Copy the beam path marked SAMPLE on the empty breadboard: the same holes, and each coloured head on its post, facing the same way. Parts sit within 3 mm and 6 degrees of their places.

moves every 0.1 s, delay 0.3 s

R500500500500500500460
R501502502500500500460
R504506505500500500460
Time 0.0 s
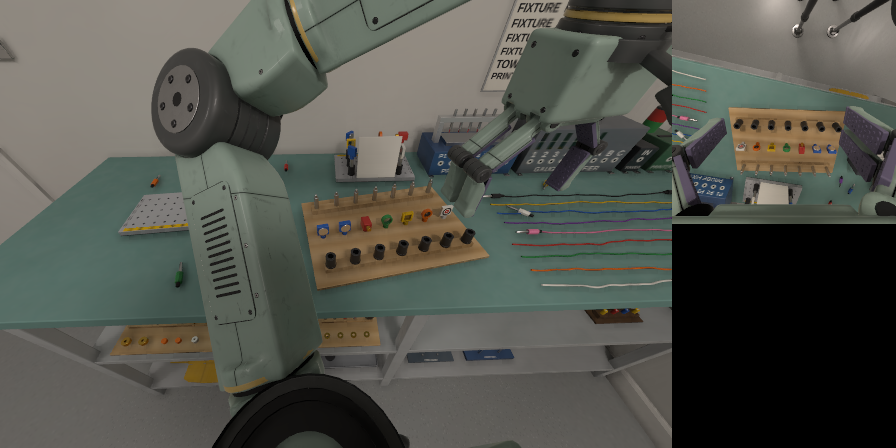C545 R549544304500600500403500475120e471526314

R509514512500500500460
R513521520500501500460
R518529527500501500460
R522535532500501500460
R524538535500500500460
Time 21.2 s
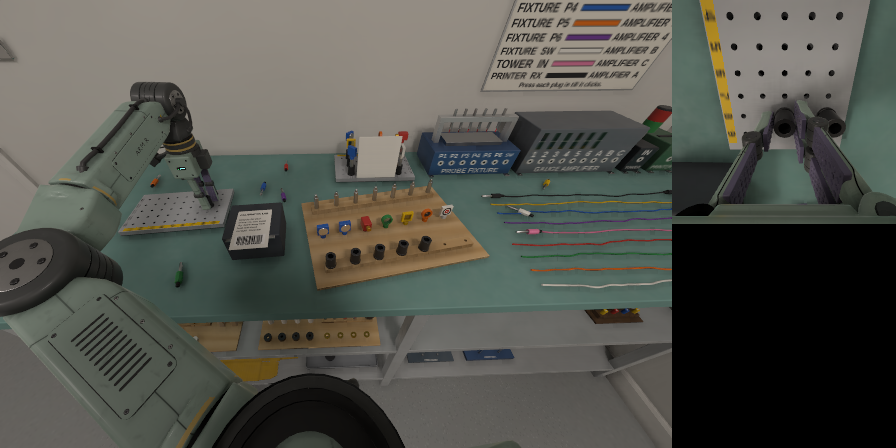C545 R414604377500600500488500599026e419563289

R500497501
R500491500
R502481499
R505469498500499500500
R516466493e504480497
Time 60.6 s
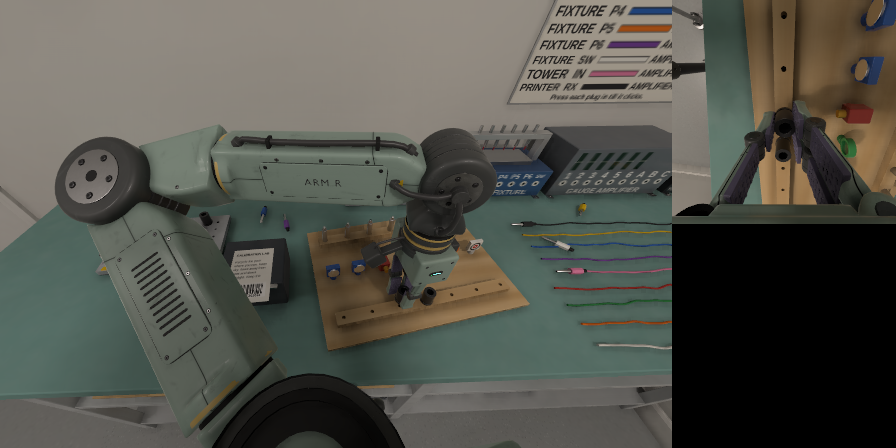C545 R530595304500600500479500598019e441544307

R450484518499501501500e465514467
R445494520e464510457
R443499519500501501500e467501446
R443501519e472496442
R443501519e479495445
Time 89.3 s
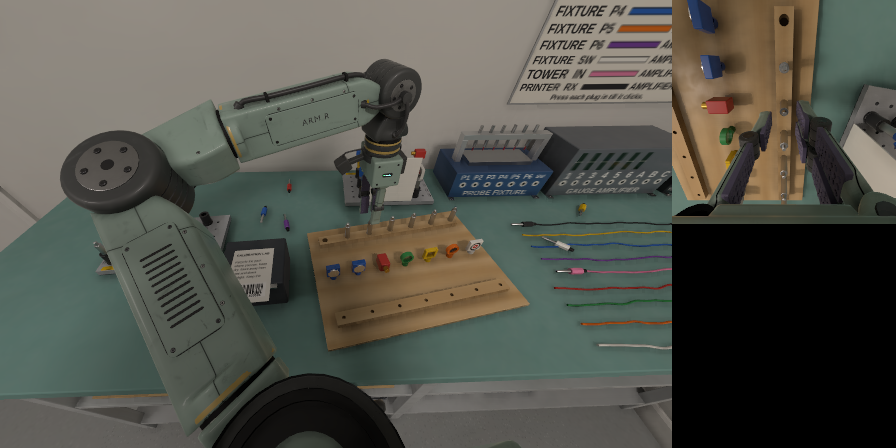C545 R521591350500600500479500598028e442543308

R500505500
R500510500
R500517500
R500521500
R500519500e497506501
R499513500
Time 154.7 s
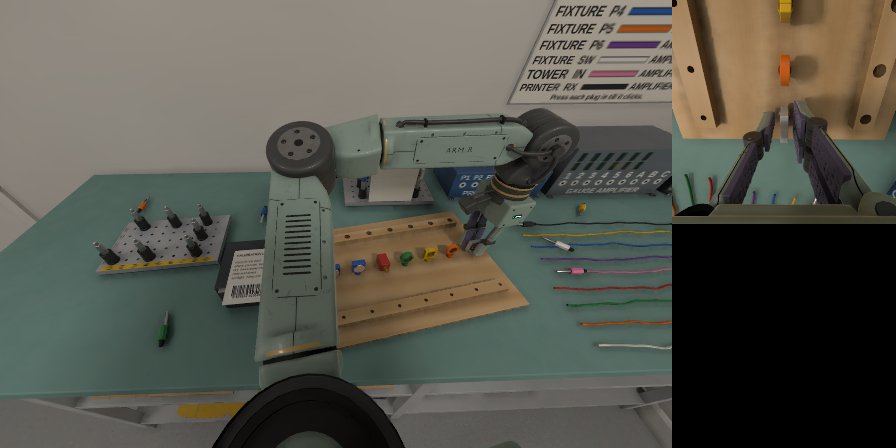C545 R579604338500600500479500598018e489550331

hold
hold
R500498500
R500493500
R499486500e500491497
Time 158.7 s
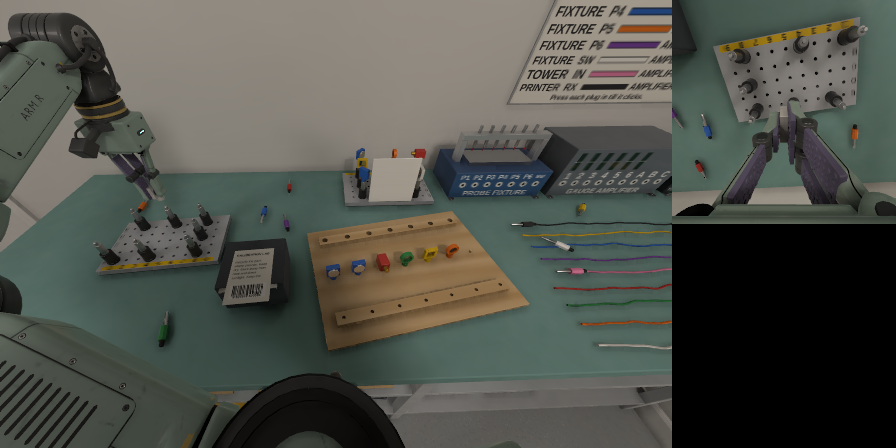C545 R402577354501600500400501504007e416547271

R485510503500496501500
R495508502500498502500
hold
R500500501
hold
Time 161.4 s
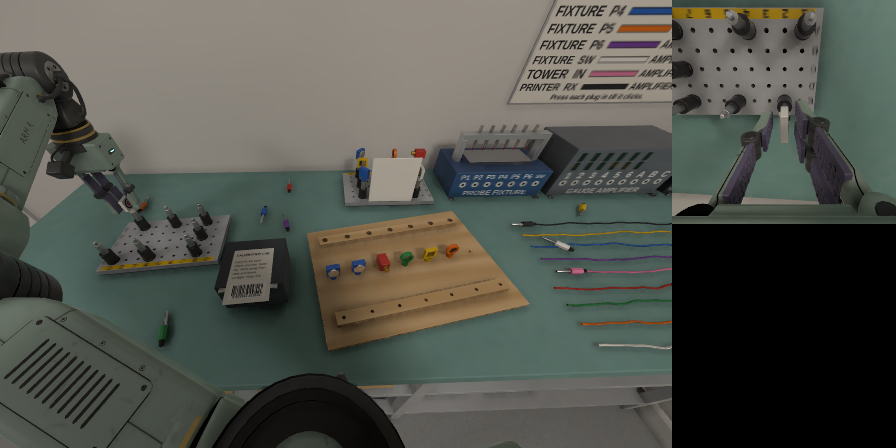C545 R382589356500600500401500488025e416553276

R514471498500505500500e506483498
R531477495500509500500e501484486
R548489492500513500500
R556500490500515500500
R559504490500516499500
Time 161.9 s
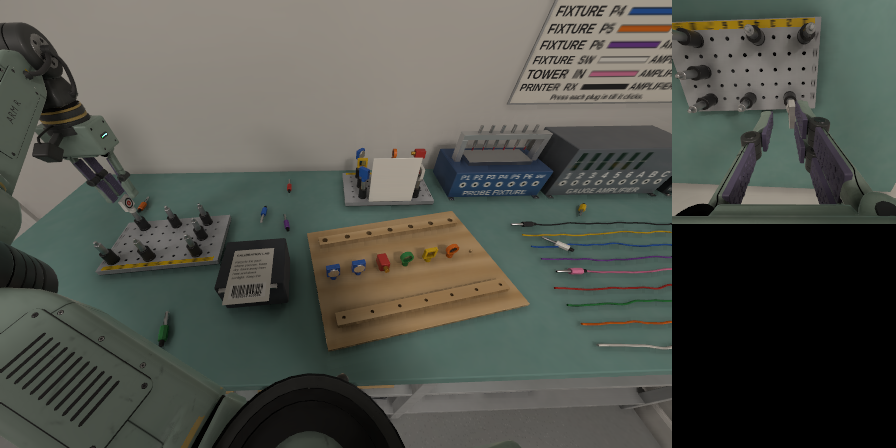C545 R386579356500600500400500493025e417549277

R558505490500515499500e495502484
R559506490500516499500e497500488
R560506490499516499500e498500493
R558506490499515499500e499502499
R558506491499515498500e500502502
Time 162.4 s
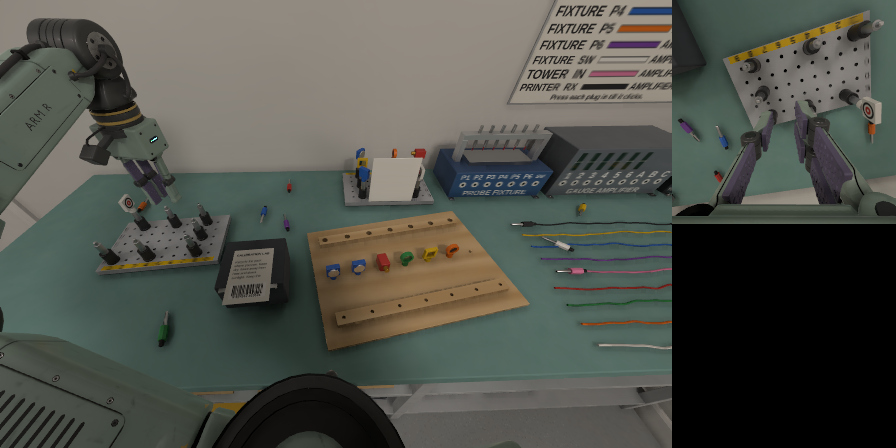C545 R415579351499600501402499519025e414548266

R558505491500515498500e501502506
R560505490500516499500e502501510
R559506490500516499500e503500513
R559506490500516499500e505499517
R559505491499516499500e507499522
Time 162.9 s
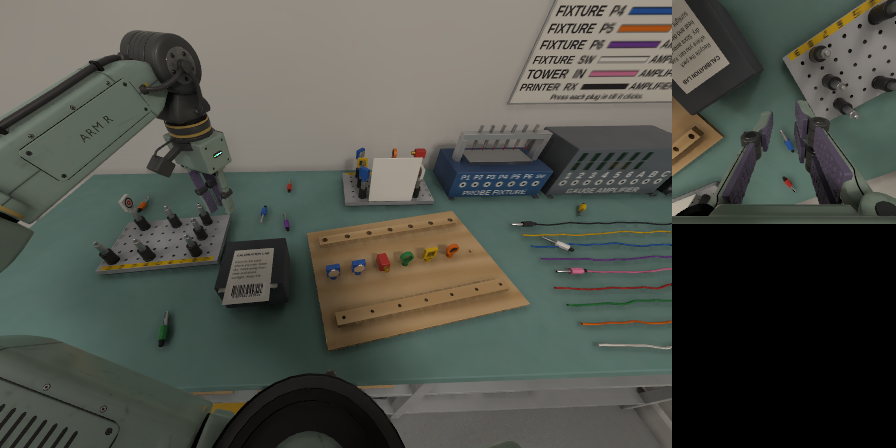C545 R445582346499600500411499545025e414548265

R558506491499515499500e509498524
R559506490500515499500e511497526
R560505490500516499500e513496529
R559505490500516499500e517495532
R558506491500515499500e520494533
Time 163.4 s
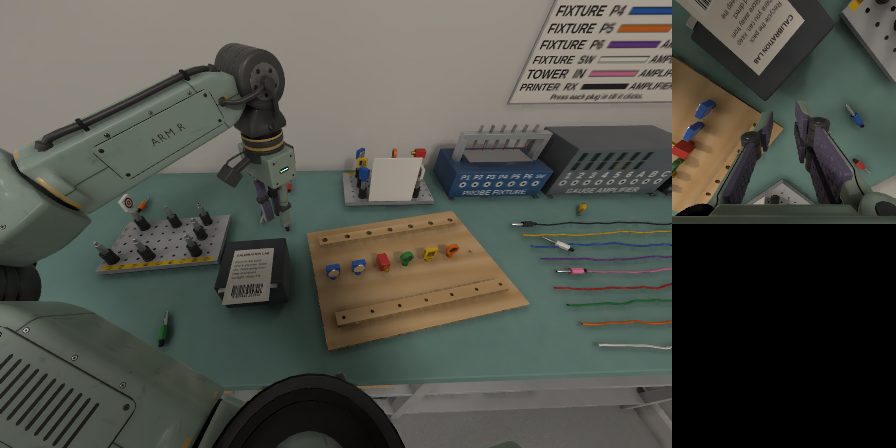C545 R475585341499600500427499568025e417547274

R559506490500515499500e524494536
R557505491500515499500e527494536
R558506491500516499500e531494537
R559507491500516499500e535497539
R557508490500515499500e537510544
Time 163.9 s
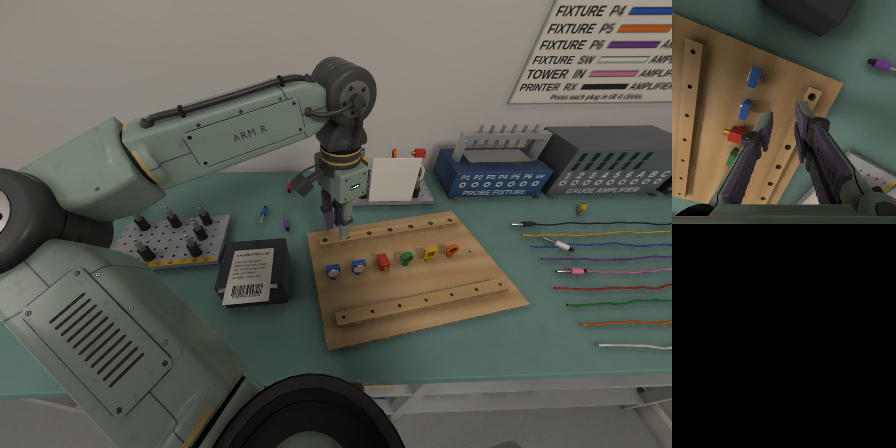C545 R505588335499600500448499586025e427543290

R551510492500513499500e536514540
R543513493500512499500
R527513496500508500500
R514511497500505500500
R505507500500502499500
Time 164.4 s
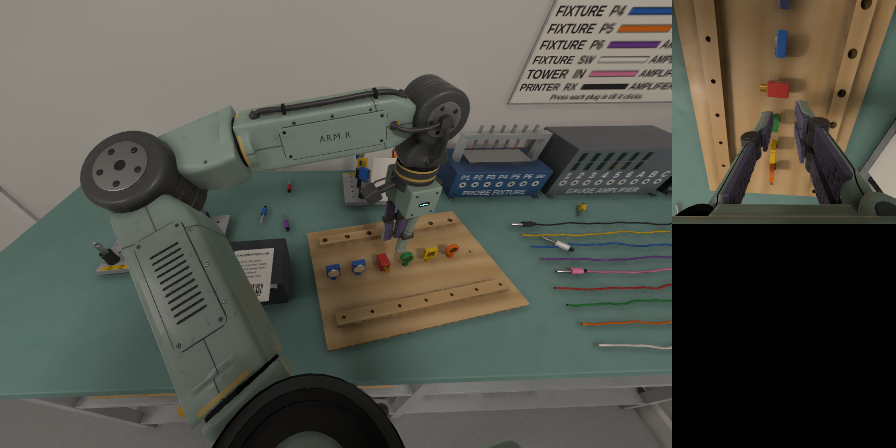C545 R534592331500600500472500596025e445544311

R501503500500501499500
hold
hold
R500503501
R500508501
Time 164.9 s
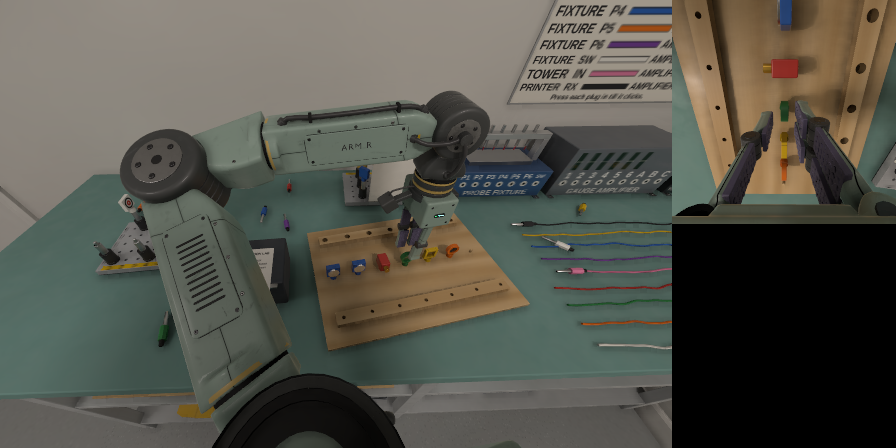C545 R539596330500600500479500598025e451546316

R500515500
R500518500
R500516500
R500511500
hold
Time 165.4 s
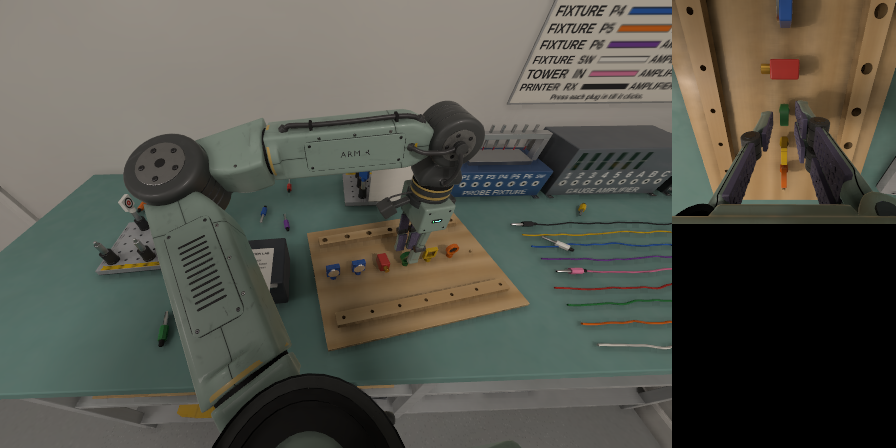C545 R539600330500600500479500598025e450548317

R499502500
Re499496498
R500500500
hold
hold
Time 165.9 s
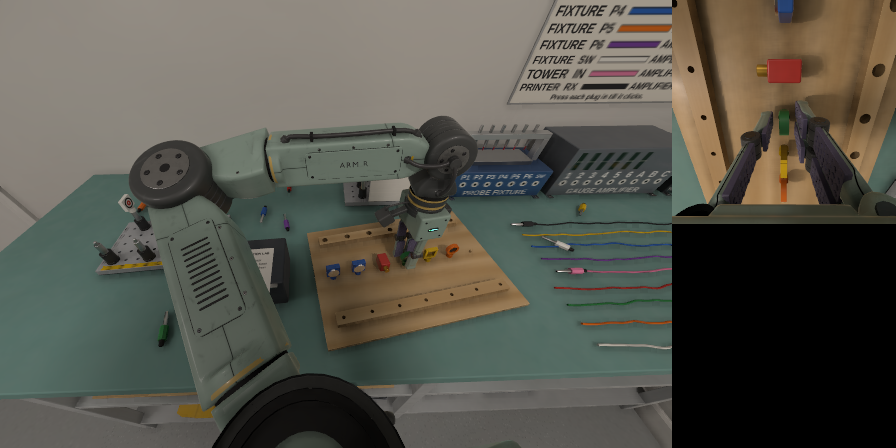C545 R539604330500600500479500598025e450551317

hold
R500500500500500500475
hold
hold
hold
hold
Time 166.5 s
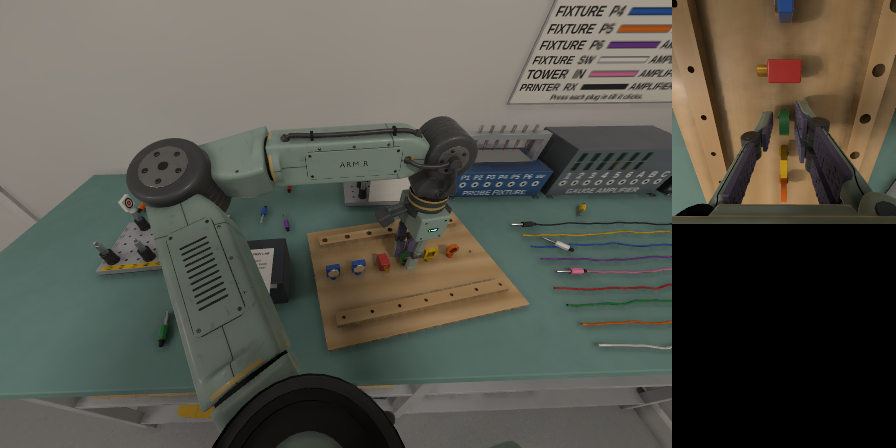C545 R539604330500600500479500598024e450550317

hold
hold
hold
R500497500
R500492500
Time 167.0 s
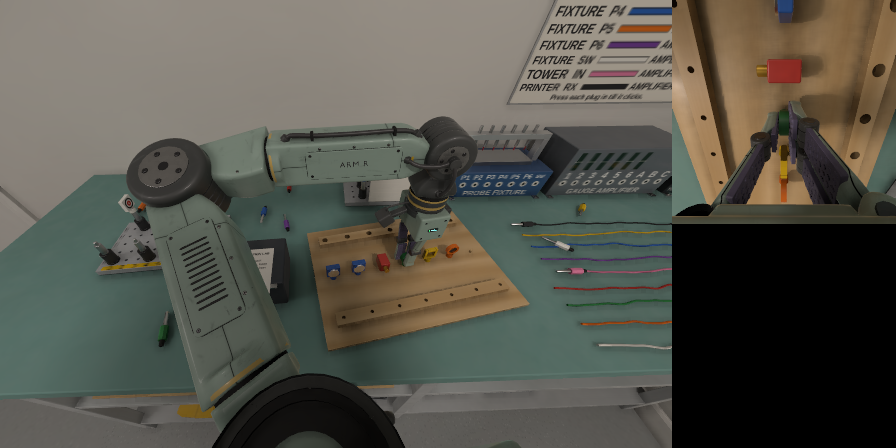C545 R539604330500600500479500598009e450550317

R498482501500498500500
R493471501500493500500
R481465504500488500500
R466467507500486500500e476487475
R455475510500485500500e468492470
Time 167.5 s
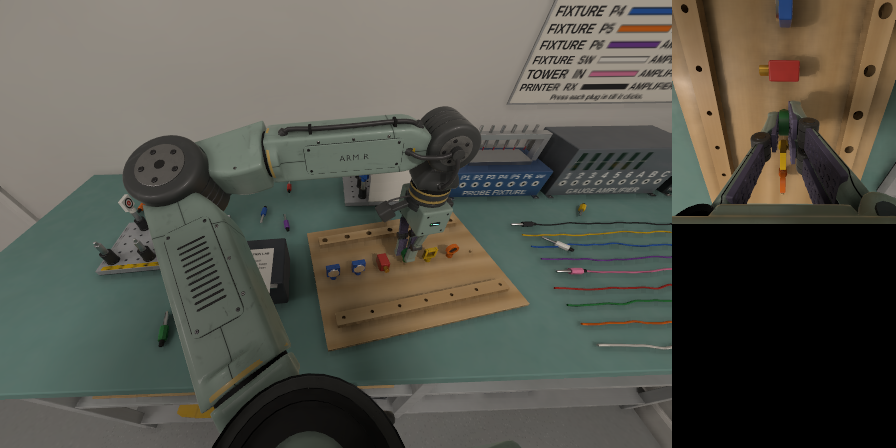C545 R538599330500600500477500597009e450549317

R447483511500484500500e465498467
R444490511499483501500e465504467
R444495511499483501500e469506467
R444496512500484501500e472506467
R443495512500484501500e474506467
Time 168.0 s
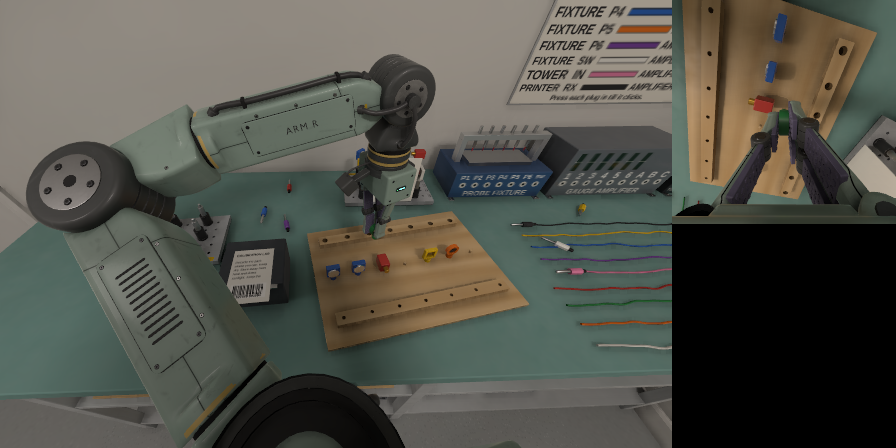C545 R518586334501600500452500588009e437544304

R444495511500484501500e478505468
R444496511500484501500e482504470
R443496512500484501500e484505472
R444495512500484500500e487504475
R445496512500484500500e490502477
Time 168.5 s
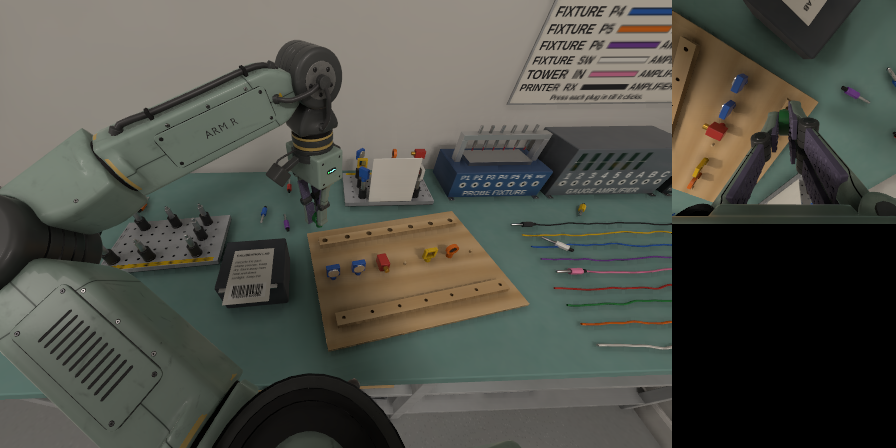C545 R489583340500600500429500570009e423547287

R443495512500483501500
R443496512500483501500e494499482
R444496512500484501500e499486480
R443495512500484501500e501484482
R445494511501484501500e501491490
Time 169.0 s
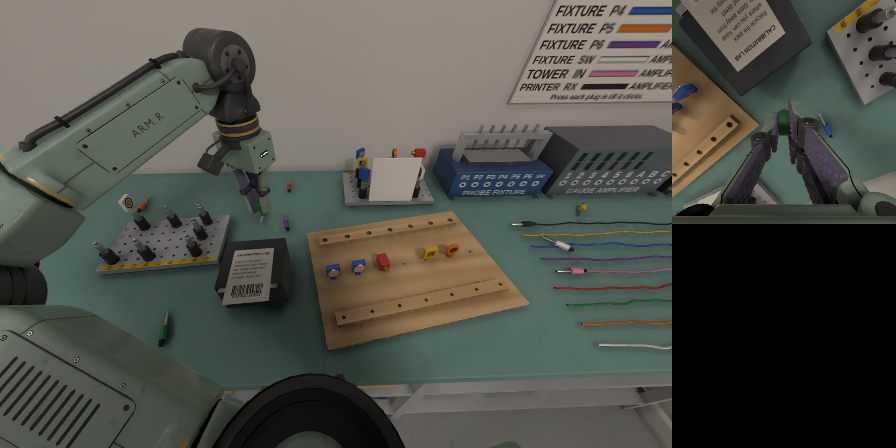C545 R460580346501600500412501547009e416549274

R445495512501484501500e500498496
R444496512500484501500e501499501
R444496512500484501500e502499506
R444497513500484501500e503499509
R449500512501485501500e503500511
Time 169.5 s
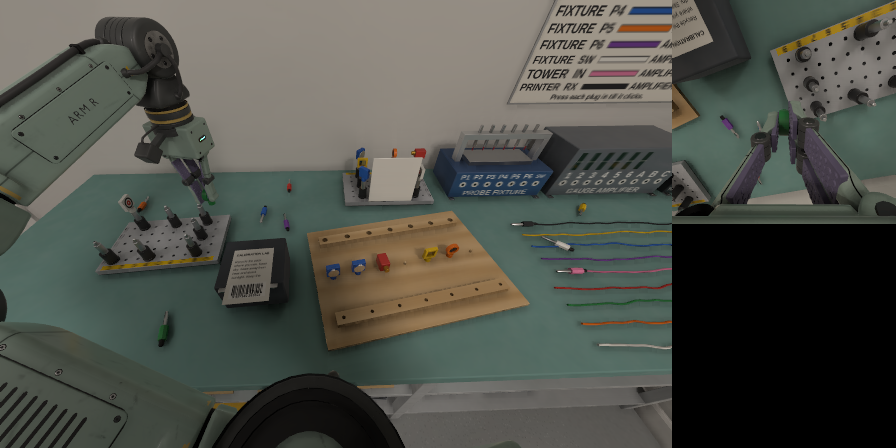C545 R431578352501600500402501519009e416545268

R454504511501486501500
R466508508501489502500
R480509505500493502500
R492508503500497501500
hold
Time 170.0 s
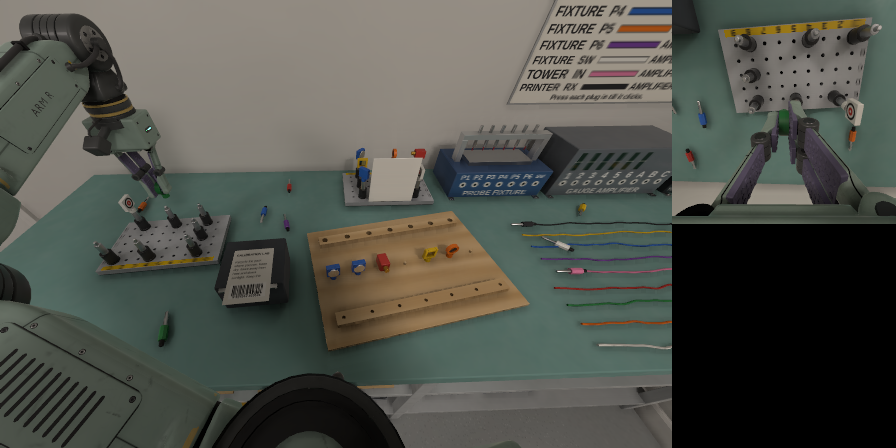C545 R404578357501600500400501493009e417546272

hold
hold
hold
hold
R501507500
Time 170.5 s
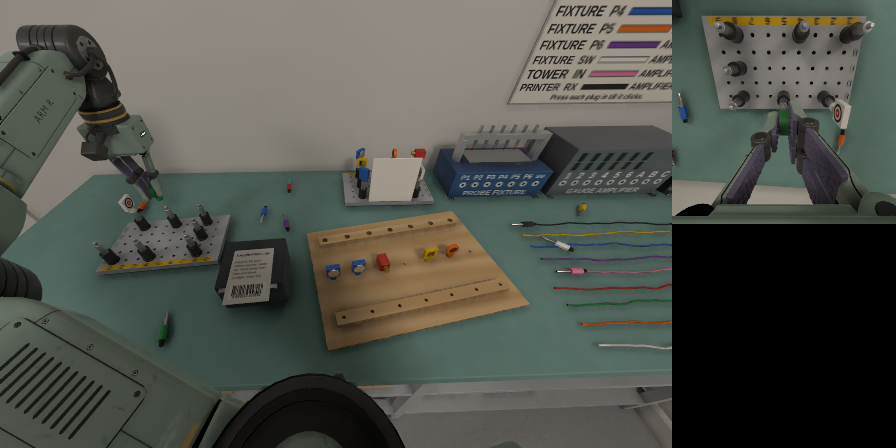C545 R401581358500600500401500488009e417548274

R501513500
R500514501
R500511501
R500510500
R500510499
Re499500498
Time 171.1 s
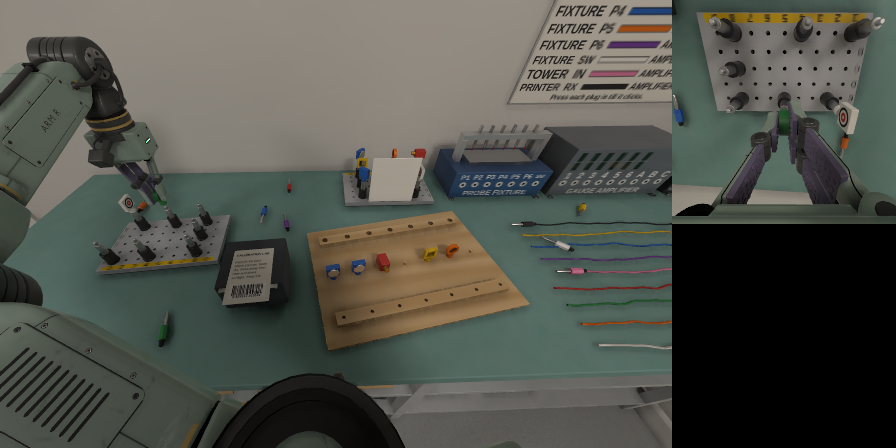C545 R401585358500600500401500488009e416550273

R500502500
hold
hold
R500501500500500500519
hold
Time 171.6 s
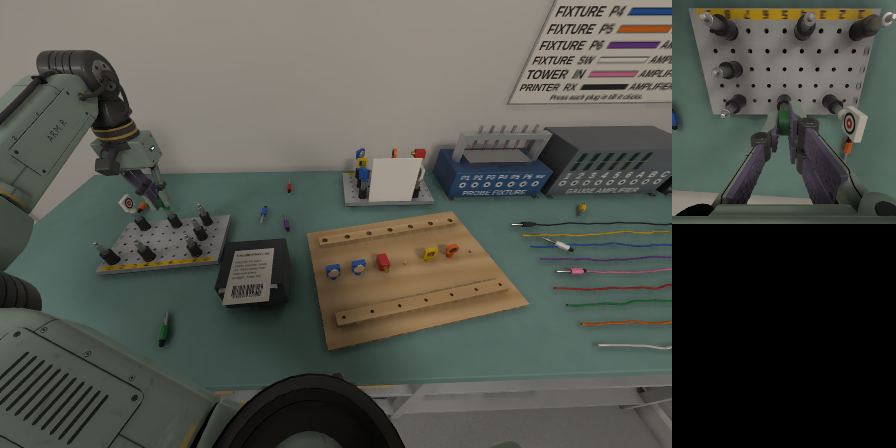C545 R401588358500600500401500488009e415551273

hold
hold
hold
hold
R500497500
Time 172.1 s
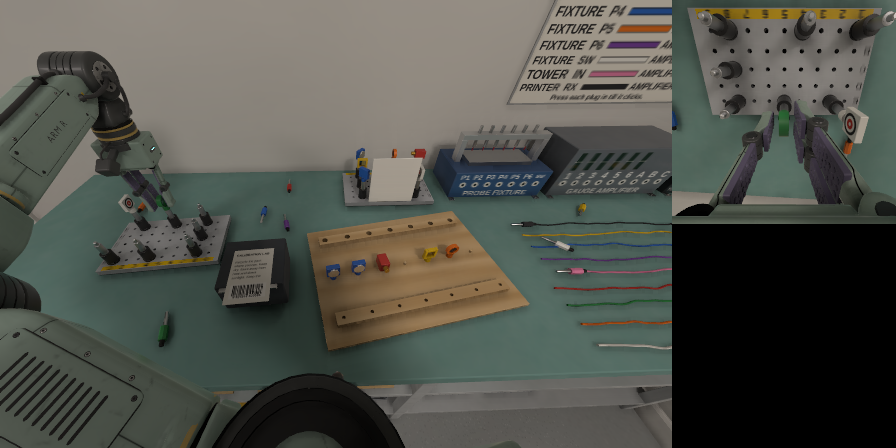C545 R401589358500600500401500488027e415551272

R500492500
R503483500500501500500
R508474498500504500500
R520475494500509500500e504486495
R537485488500515500500e500489486
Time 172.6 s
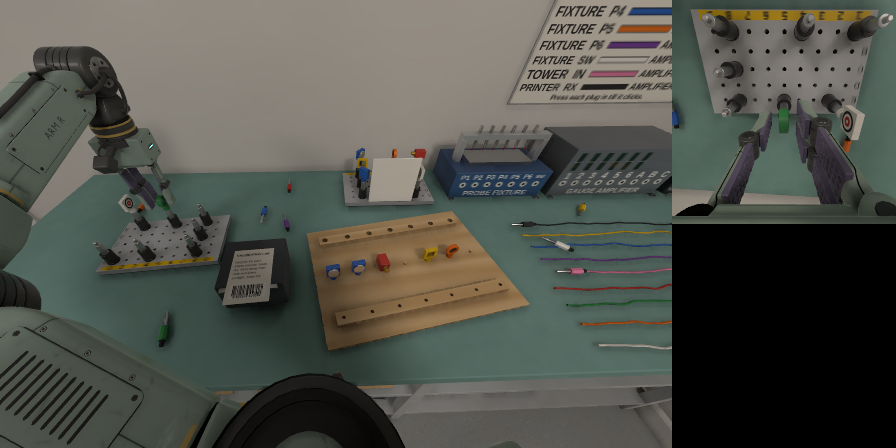C545 R401586358500600500401500488028e415551273

R550496484500519500500e496496481
R555503483500520500500e495501483
R554506484499519500500e496502488
R555507483499520499500e496504492
R555507483499521499500e497505495
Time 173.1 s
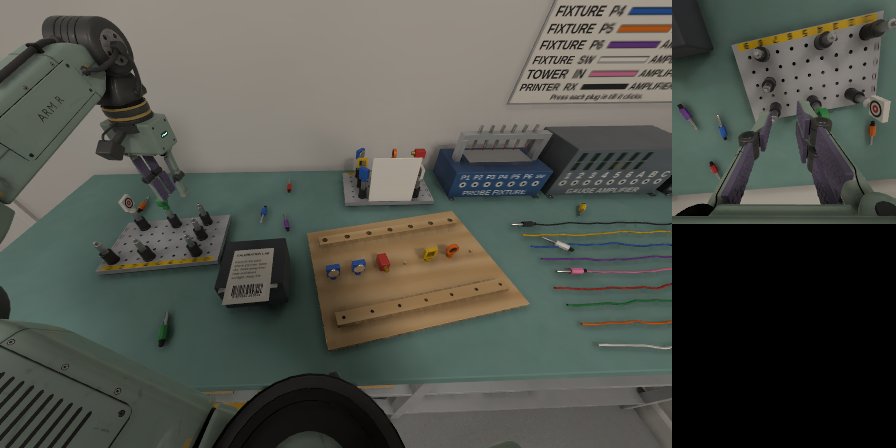C545 R417578353499600501401499511028e416546268

R555508483500521499500e498505498
R555508483499520499500e499504503
R555507483499520499500e500503507
R555507484499520499500e501503510
R556508483500521499500e503503514
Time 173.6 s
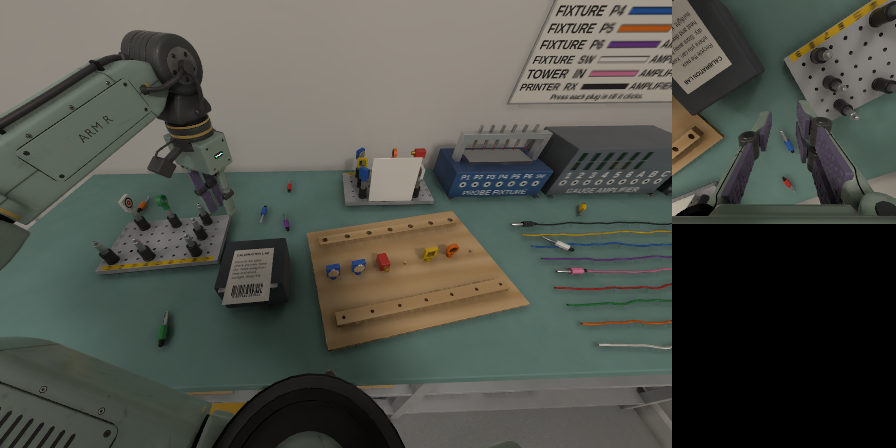C545 R445582345499600501411499545028e414547264

R556508483500520499500e504502517
R555507483499520499500e506501522
R555507484499520499500e509499526
R555507484499520499500e511498528
R554508483500520499500e514498530
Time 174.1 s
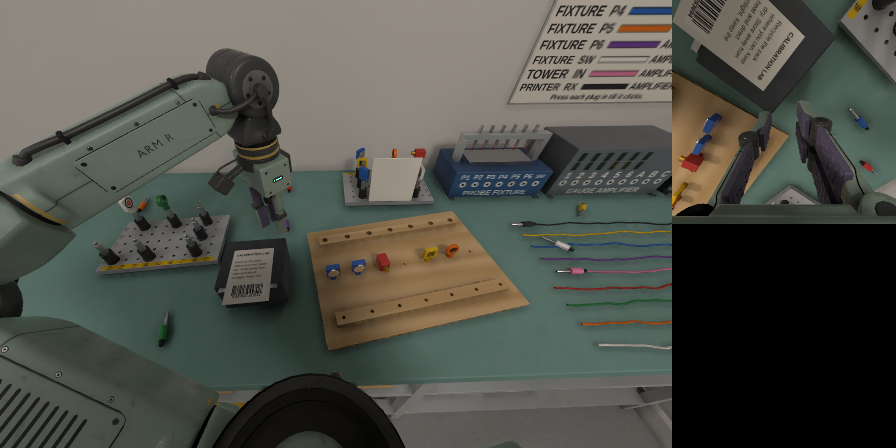C545 R473586336499600501432499573028e415548269

R554509483500520499500e517498533
R551511485500519499500e518498533
R544513487499517499500e517499530
R531514490499513499500
R519513494499509499500
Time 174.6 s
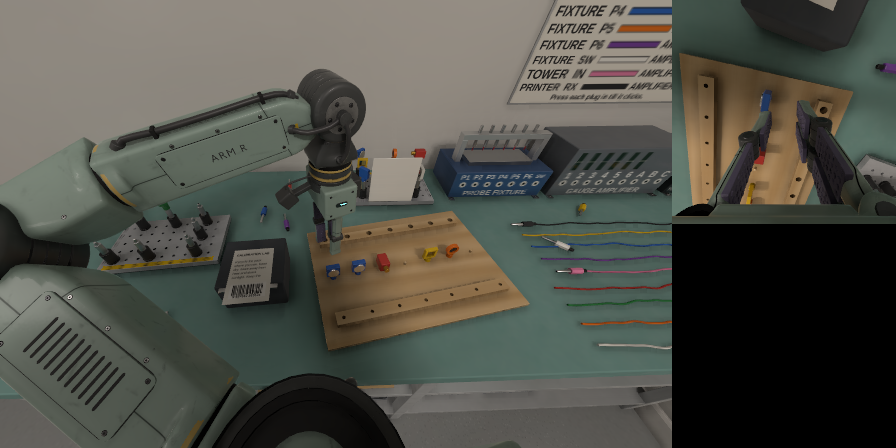C545 R501590327499600501462499593028e422546284

R508509498500505499500
hold
hold
R500500500
hold
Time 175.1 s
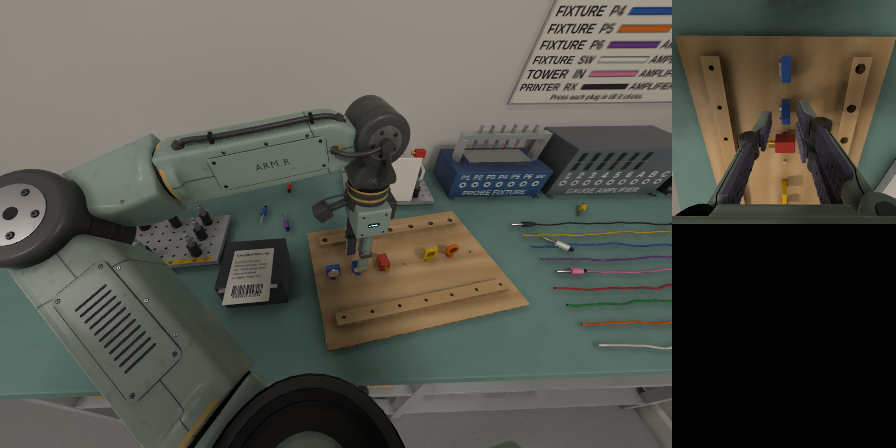C545 R513595324500600500479500598028e428547295

R500502500
R500506501
R500512501
R500517500
R500518500
R500514500
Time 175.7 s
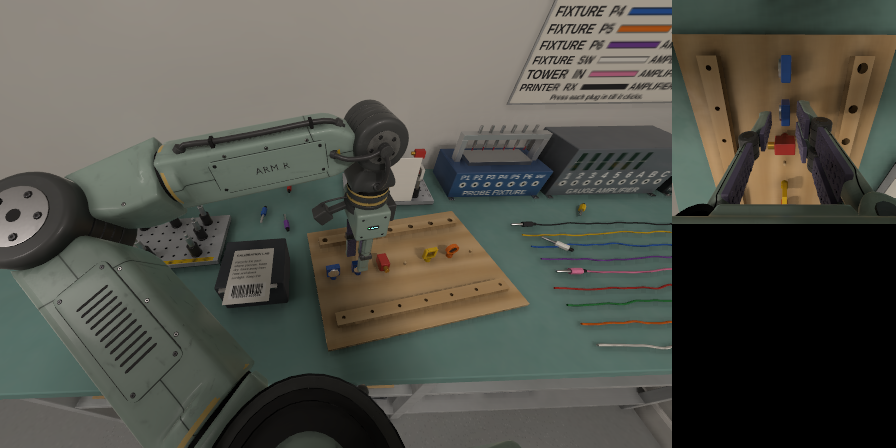C545 R513597324500600500479500598028e428548295

R500509501
hold
hold
hold
R500499500500500500472
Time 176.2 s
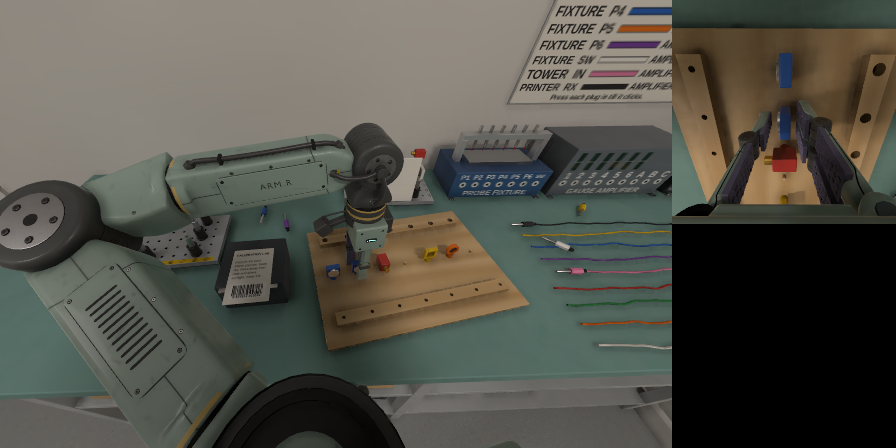C545 R513604324500600500479500598028e427551296

hold
R500500500
Re500497498
hold
hold
hold
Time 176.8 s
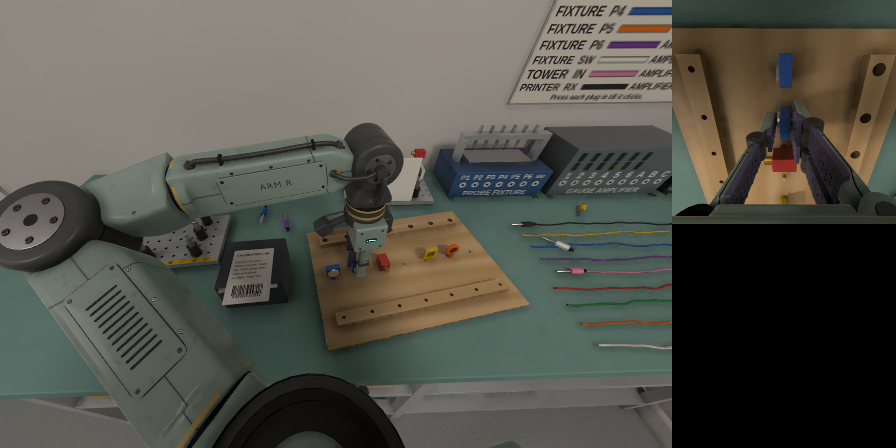C545 R513604324500600500479500598013e427551296

hold
R500498500
R500492500
R499482500500502500500
R496472502500505500500
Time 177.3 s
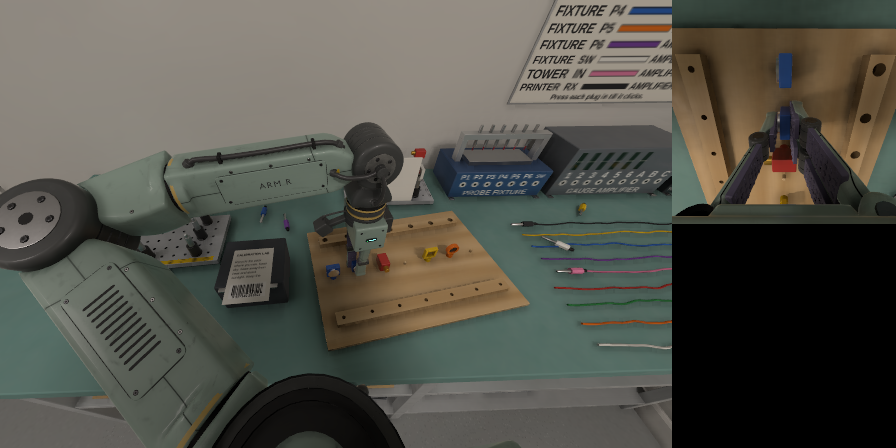C545 R513604324500600500479500598012e427550296

R487465505500508500500e497494492
R474463510500511500500e491498486
R463469514500512500500e487503482
R454477518500513500500e484500473
R449486520500513501500e485499471
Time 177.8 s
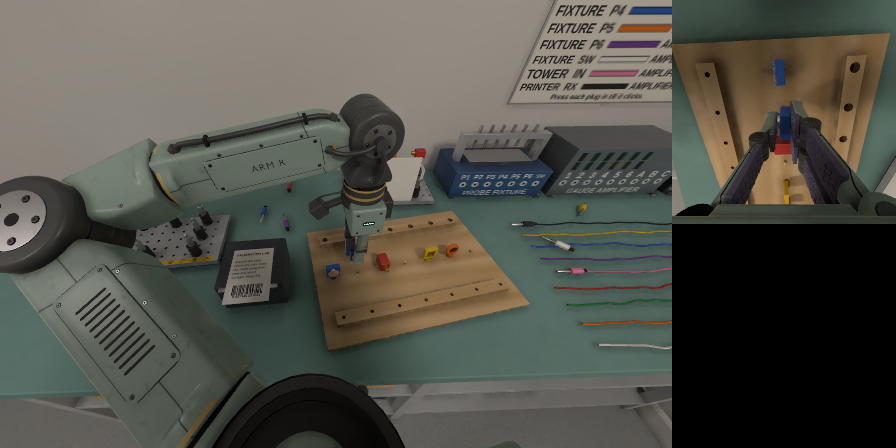C545 R510593325500600500485500599012e427548294

R448492520500513501500e487495470
R448495520500512501500e489498474
R447495521500512501500e492494475
R447496521500513501500e493499481
R447495521501513501500e495496482
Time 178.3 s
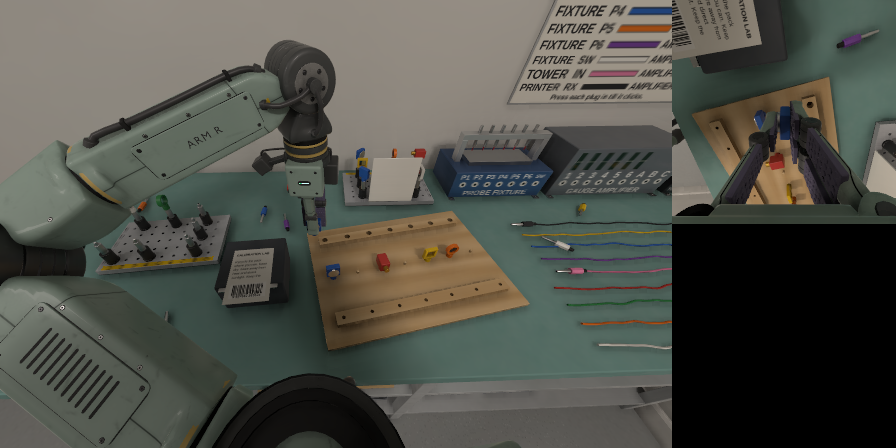C545 R488582334501600500508500600012e419549281

R448496520501513501500e497496486
R447495520501513501500e498500492
R447496521500513501500e498503498
R448496521500512501500e501495498
R448496521500512501500e503493501
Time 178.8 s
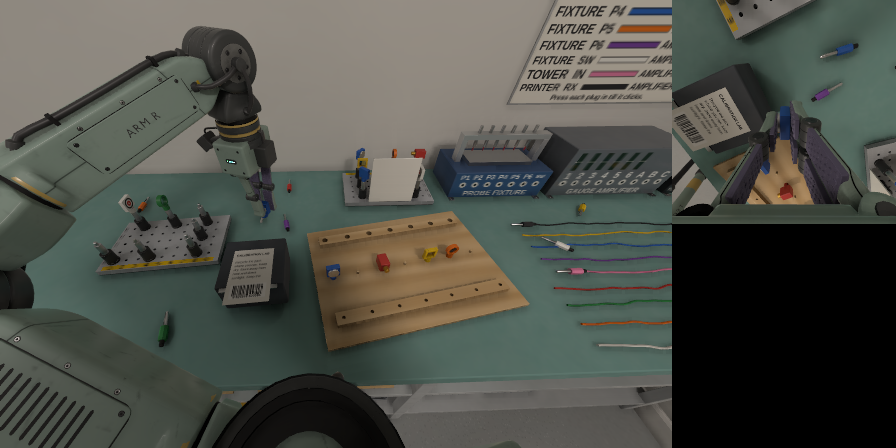C545 R461580344501600500530500595012e416547271

R447497521501513501500e502500504
R452501519501512501500e501505509
R458505517501510501500e501506510
R469507513501508501500
R482509508500506501500
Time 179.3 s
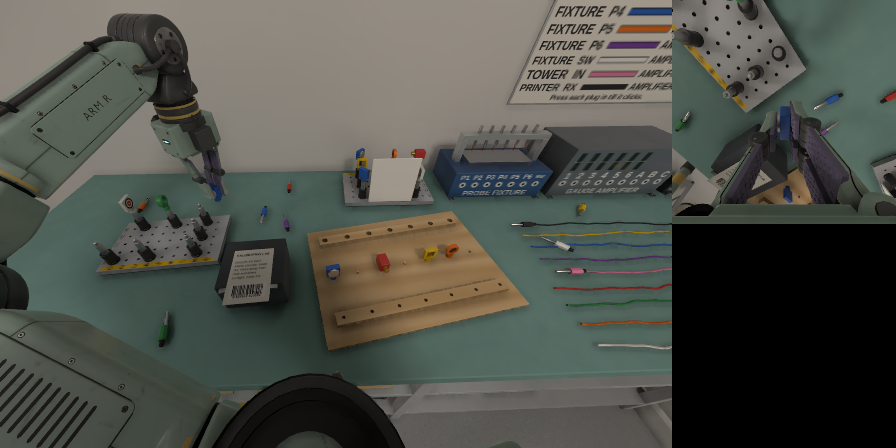C545 R433577355501600499551500586012e416547272

R493508504
R498505502
hold
hold
hold
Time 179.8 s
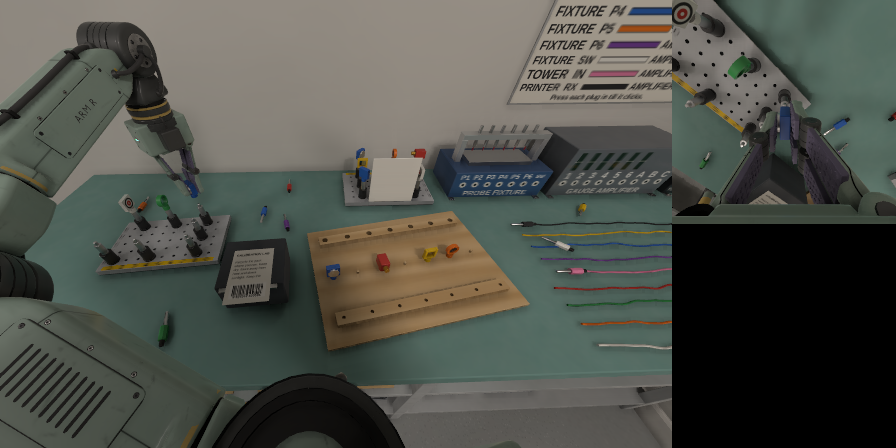C545 R419581360500600499562500579012e417550276

R501506499
R501511499
R500512500
R500508500
R500506500
R500506500
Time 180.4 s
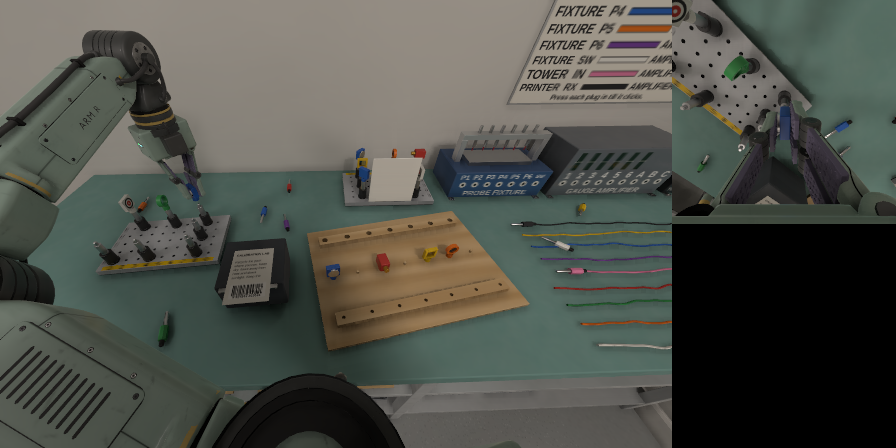C545 R420583360500600500562500579012e416552275

R500508500
R500508500
R500505500
hold
hold
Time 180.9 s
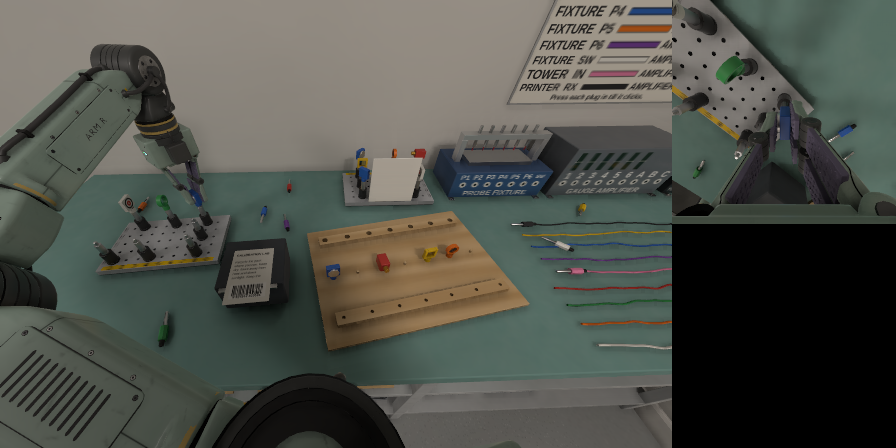C545 R419587360500600500562500579012e415554275

R500502500500501500521
Re500498498
hold
hold
hold
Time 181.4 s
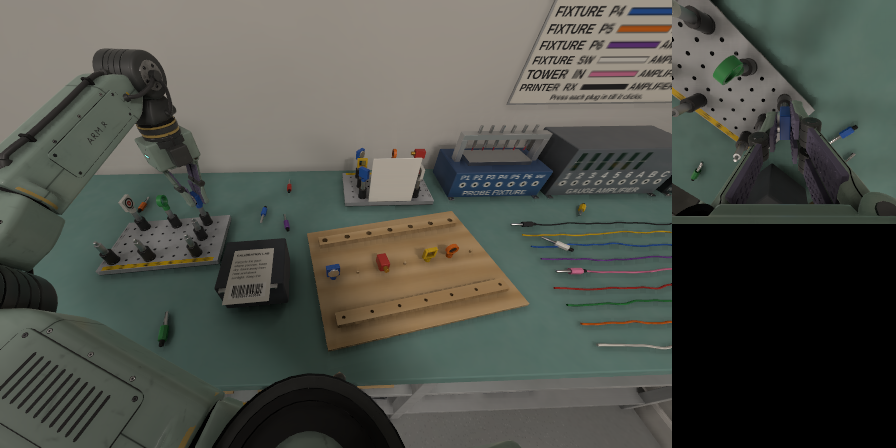C545 R419588360500600500562500579014e415555274

R500500500
R500497500
R500491500
R504482499
R510473497500502500500
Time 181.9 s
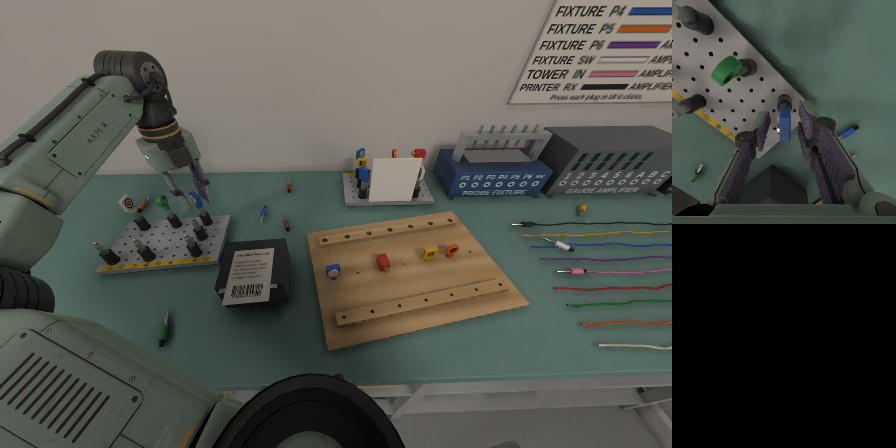C545 R419589360500600500562500578033e415554274

R523475493500505500500e504487497
R540487488500508500500e501491492
R552499483500509500500e499496492
R558505482500510499500e498500495
R556507483499510499500e499501499
